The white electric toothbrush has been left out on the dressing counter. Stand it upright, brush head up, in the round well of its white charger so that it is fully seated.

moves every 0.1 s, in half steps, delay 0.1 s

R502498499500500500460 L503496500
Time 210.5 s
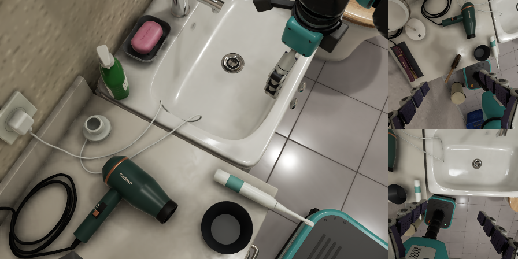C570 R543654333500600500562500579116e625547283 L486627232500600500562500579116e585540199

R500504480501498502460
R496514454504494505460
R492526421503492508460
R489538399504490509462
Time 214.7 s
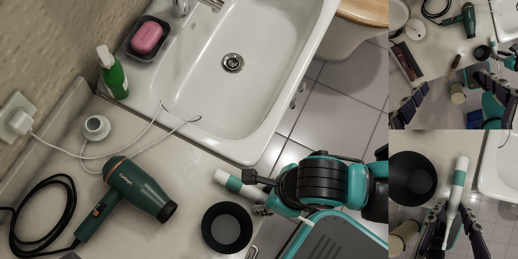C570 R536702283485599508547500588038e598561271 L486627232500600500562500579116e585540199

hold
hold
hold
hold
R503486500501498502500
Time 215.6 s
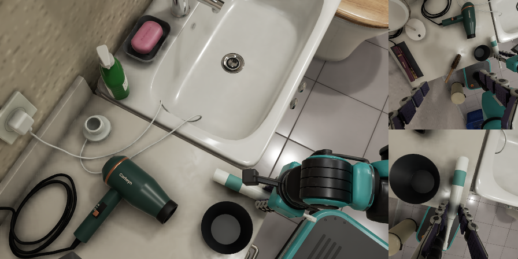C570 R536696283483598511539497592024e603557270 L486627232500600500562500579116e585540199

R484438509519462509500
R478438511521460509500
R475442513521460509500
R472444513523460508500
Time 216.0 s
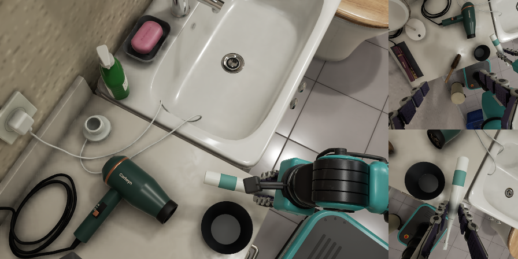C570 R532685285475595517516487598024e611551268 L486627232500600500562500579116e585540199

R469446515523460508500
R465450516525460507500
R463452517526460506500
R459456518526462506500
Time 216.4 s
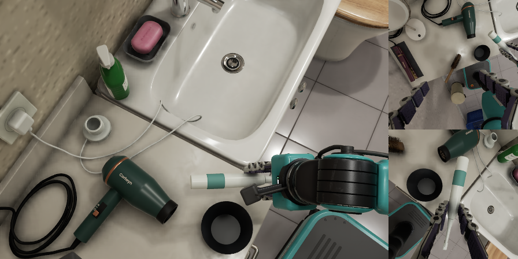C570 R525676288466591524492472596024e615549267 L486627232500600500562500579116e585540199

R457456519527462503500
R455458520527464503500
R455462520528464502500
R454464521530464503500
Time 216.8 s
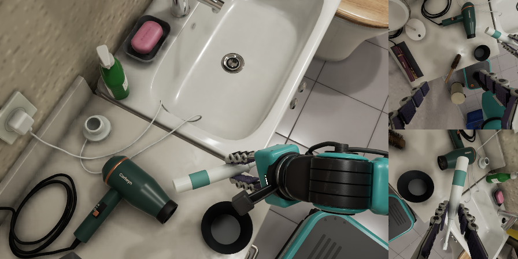C570 R517669291459586530471457585024e617548266 L486627232500600500562500579116e585540199

R452466522531464502500
R452468522531464502500
R450470524533466501500
R449470522532466499500
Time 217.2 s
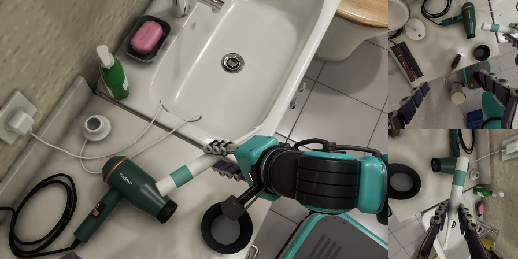C570 R507664296451580536453442566024e615549266 L486627232500600500562500579116e585540199

R449472522533468498500
R449474522533468498500
R448476523534468500500
R448476523535470497500
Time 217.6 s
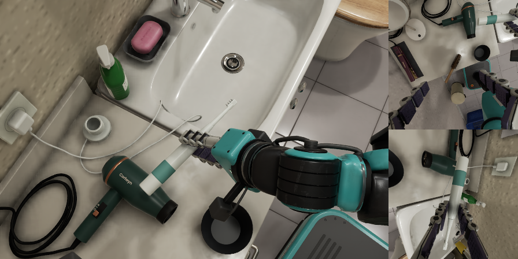C570 R497660300445573541441431542024e611551267 L486627232500600500562500579116e585540199

R448478523536470496500
R448480523536472496500
R448482523536472496500
R446482524536472496500
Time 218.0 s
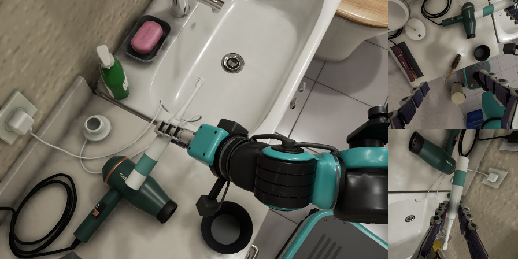C570 R487657304439565546433427514024e606555267 L486627232500600500562500579116e585540199

R446484524538474495500
R446486524538476495500
R448488523540476493500
R448490523540476493500
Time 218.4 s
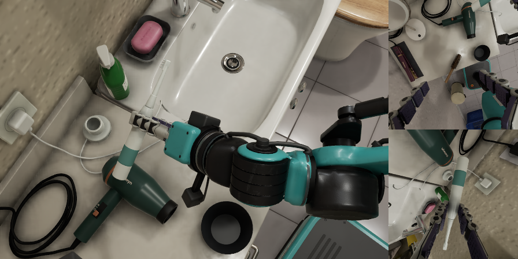C570 R477655308434556551430430485024e600559268 L486627232500600500562500579116e585540199

R446490524540478493500
R446492524541478492500
R446494524541480492500
R446496522541480492500
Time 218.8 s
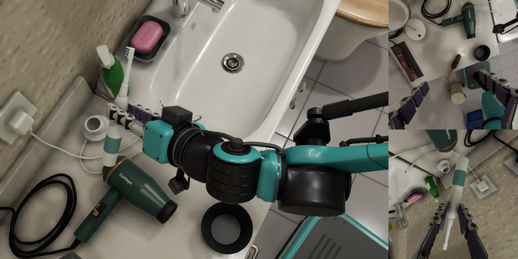C570 R466654313430546554430442459024e593566270 L486627232500600500562500579116e585540199

R448498523541482492500
R448500523543484491500
R448502523542484489500
R448508523542486489500
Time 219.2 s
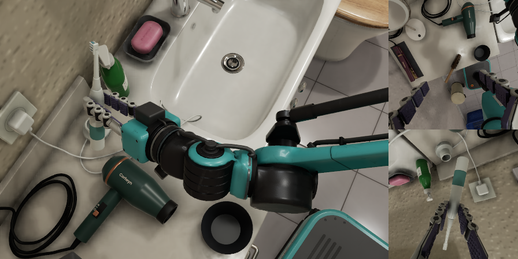C570 R456655317426535557433460438024e586575271 L486627232500600500562500579116e585540199

R449512522542486489500
R455518520545488490500
R466522517545488490500
R478524511540490491500
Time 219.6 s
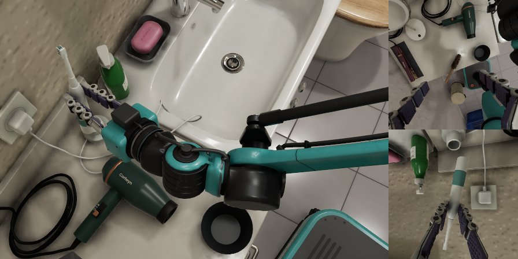C570 R447659321424525560436484425024e580586272 L486627232500600500562500579116e585540199

R487520507533494491500
R495514504523496494500
R500508500512498496500
hold
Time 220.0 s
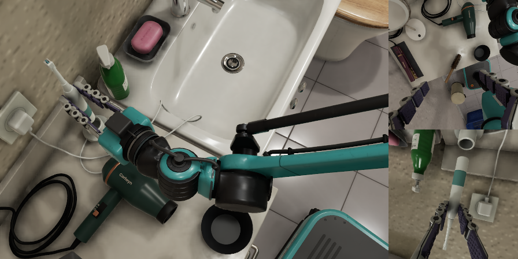C570 R445663322423518561438499421024e577592273 L486627232500600500562500579116e585540199

hold
hold
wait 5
R503512500
R503528500498500501500
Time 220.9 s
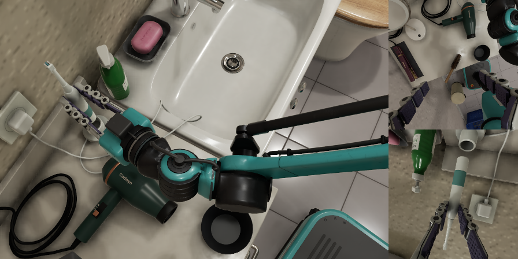C570 R445664322423518561438500421024e577593273 L486627232500600500562500579116e585540199

R503534500
R503528500498500501500
R503520500
R503516500
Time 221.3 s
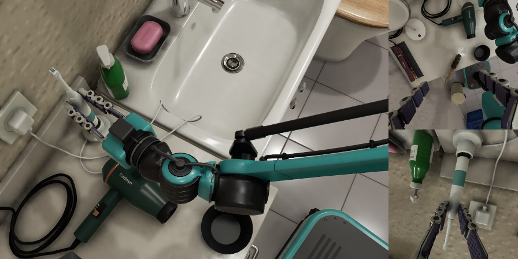C570 R445670322423518561438499421024e575598273 L486627232500600500562500579116e585540199

R503516500
R503520500
R503520500
R503518500
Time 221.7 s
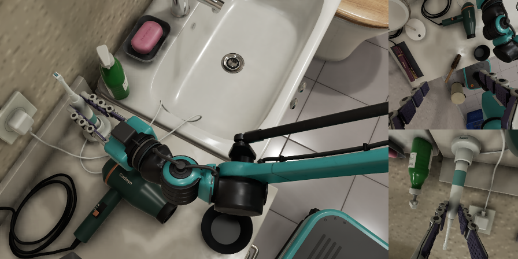C570 R445674322423518561438499421024e574601273 L486627232500600500562500579116e585540199

R504510499
hold
hold
hold
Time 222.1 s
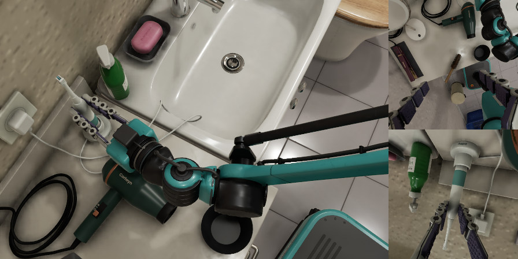C570 R445675322422518561438499421024e574602273 L486627231500600500562500579116e585540199

R501502502499500498531
hold
hold
hold
R508492497
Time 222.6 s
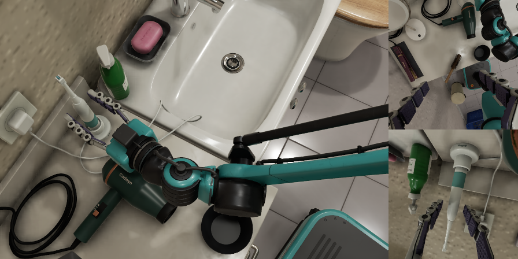C570 R444676322423518561438499421055e574602273 L486628232500600500562500579116e585540199

R522486486501500502500
R540478471
R566466452
R583452437501500502500
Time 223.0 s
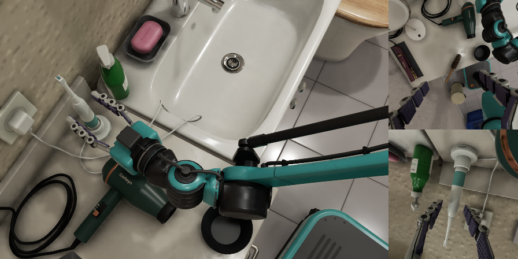C570 R449674319422518561438499421056e575596271 L486627232500600500562500579116e585540199

R589436433
R581430438
R555448460500500500500
R527472483
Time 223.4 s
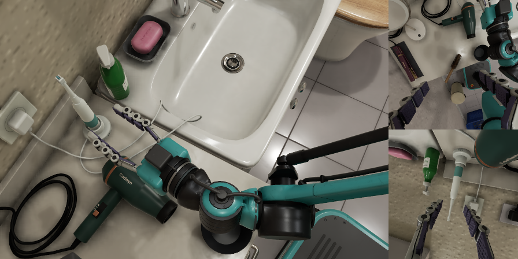C570 R464664307422517560439499421055e582581265 L486627231500600500562500579116e585540199

hold
hold
hold
hold
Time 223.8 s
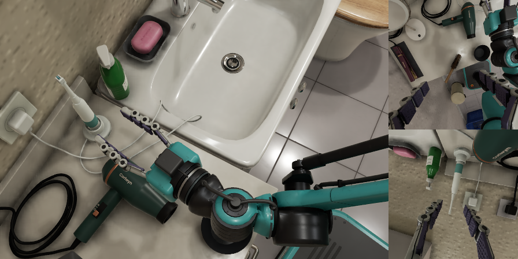C570 R465662306422517560439499421056e583580265 L486628232500600500562500579116e585540199

hold
hold
hold
hold
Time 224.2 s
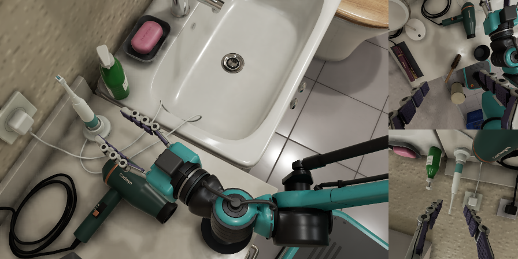C570 R465662306422517560439499421055e583580265 L486627232500600500562500579116e585540199

hold
hold
hold
hold
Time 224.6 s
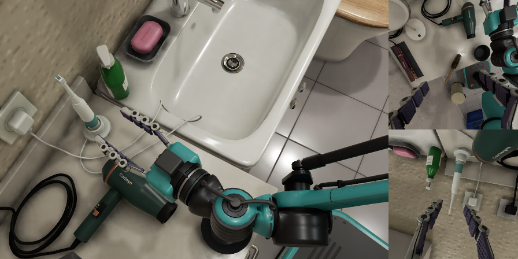C570 R465662306422517560439499421056e583580265 L486627232500600500562500579116e585540199

hold
hold
hold
hold
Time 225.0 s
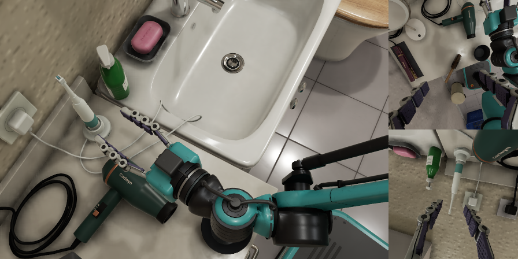C570 R465662306422517560439499421055e583580265 L486627232500600500562500579116e585540199

done
